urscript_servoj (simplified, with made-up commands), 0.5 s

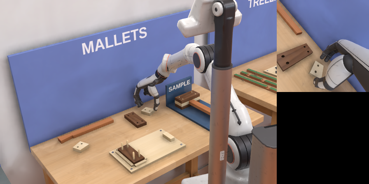R joints -4 41 77 26 42 -73, 789 149 44, 0 -1 -100, 76 66 0, 75, tips 21 18 177, 34 115 178, 9 115 178, -14 57 94, -30 55 85. Torso joints 478. Base. Camera -842 553 973, 87 -19 -45, -24 -97 -6
servoj([-0.0724, 0.7220, 1.3442, 0.4525, 0.7391, -1.2755])
rq_move(114)
set_thumb([0.021, 0.018, 0.177])
set_index([0.034, 0.115, 0.178])
set_middle([0.009, 0.115, 0.178])
set_ring([-0.014, 0.057, 0.094])
set_little([-0.030, 0.055, 0.085])
set_torso([0.478])
set_base([0.000, 0.000, 0.0000])

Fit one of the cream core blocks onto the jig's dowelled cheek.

servoj([-0.0726, 0.7389, 1.3487, 0.4737, 0.7199, -1.2903])
rq_move(115)
set_thumb([0.021, 0.018, 0.176])
set_ring([-0.014, 0.057, 0.093])
set_little([-0.029, 0.055, 0.085])
